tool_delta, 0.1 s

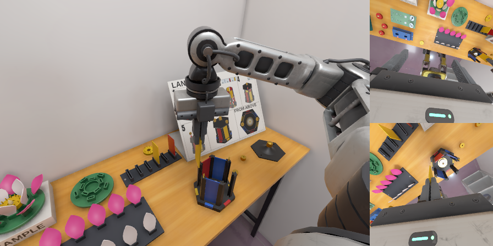R 34 266 333, -1 100 0, 98 0 18, 2. L -336 13 103, 0 100 0, 78 0 63, 110. Base. Camera 482, 0 55 83, 100 0 0

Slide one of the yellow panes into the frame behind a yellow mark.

R491511511499499504498 L500500500 B500500500
